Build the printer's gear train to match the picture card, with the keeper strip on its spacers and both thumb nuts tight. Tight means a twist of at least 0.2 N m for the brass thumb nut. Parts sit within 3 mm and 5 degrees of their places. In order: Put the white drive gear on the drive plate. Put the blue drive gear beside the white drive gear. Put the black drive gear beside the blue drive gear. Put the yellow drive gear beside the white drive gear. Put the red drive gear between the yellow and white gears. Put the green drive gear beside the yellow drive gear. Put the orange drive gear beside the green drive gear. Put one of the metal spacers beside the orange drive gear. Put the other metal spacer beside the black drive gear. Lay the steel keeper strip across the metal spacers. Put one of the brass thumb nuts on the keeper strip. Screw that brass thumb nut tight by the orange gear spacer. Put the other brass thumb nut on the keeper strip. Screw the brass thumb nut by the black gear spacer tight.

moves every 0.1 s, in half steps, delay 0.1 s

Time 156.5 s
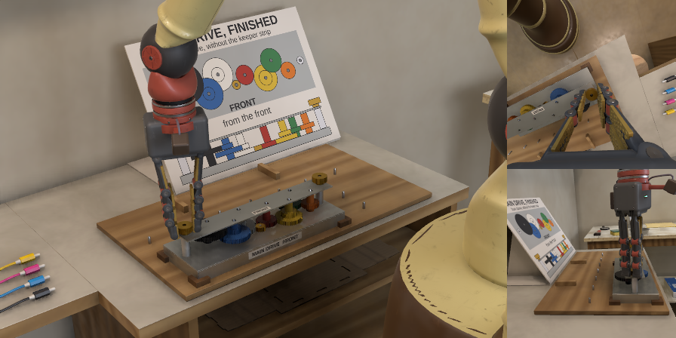C526 R468664538501600500400501490024e524514500

R503496501501622502500
R503496501501624502500
R503496501501624502500
R503496501501624502500
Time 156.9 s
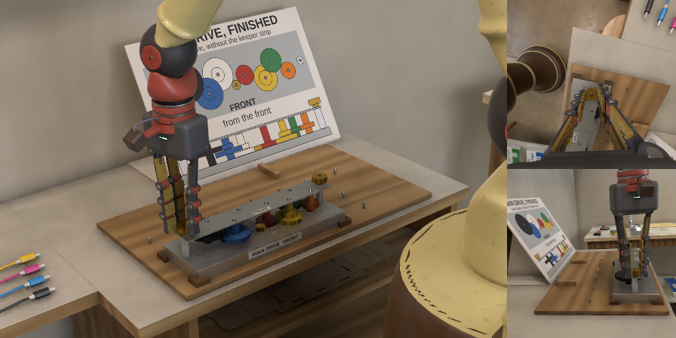C526 R468665538501600500429501571024e524514500

R503496501501622502500
R503496501503622501500
R503496501503614501500
R503496501503574501500
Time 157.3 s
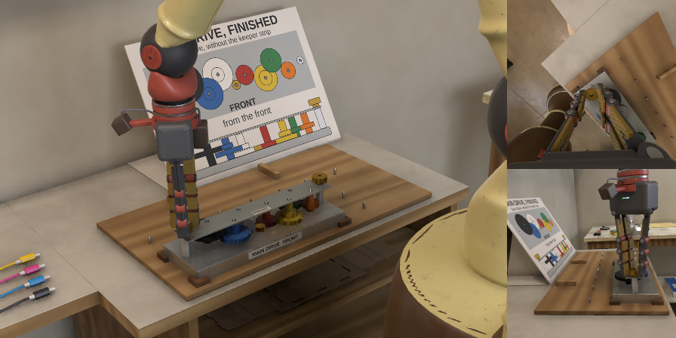C526 R468665538501600500509500600024e524514500

R503496501501530502500
hold
hold
R503496501500500500512
hold
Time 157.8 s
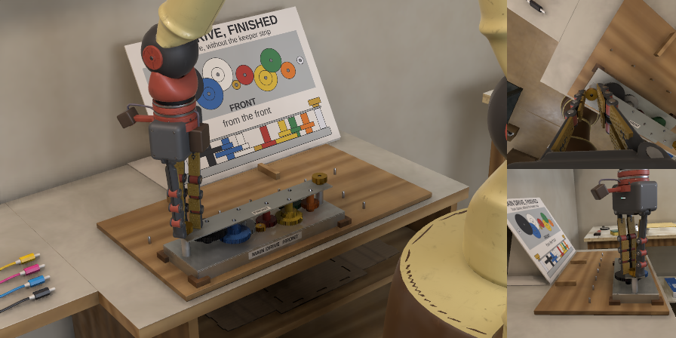C526 R468665538501600500532500595024e525514500

hold
hold
hold
hold
